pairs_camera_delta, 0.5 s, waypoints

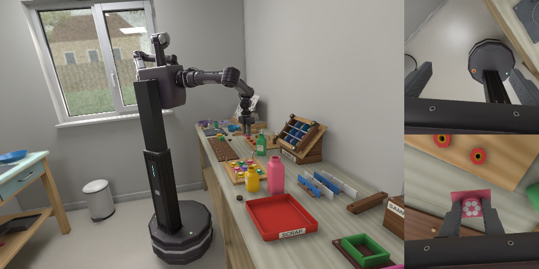R 313 -8 1418, 10 95 29, 58 19 -79, 28. L -223 -405 1875, 10 95 29, 79 10 -60, 110. Base. Camera 552, -10 -95 -30

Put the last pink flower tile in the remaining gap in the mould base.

R: position x=-53 y=+61 z=-181 rotation rx=+1.7 ry=+14.7 rz=+4.4 grip=-5 | L: position x=+0 y=+0 z=-1 rotation rx=+0.1 ry=+0.0 rz=-0.1 | base forward=+0 left=+0 turn_left=+0.0
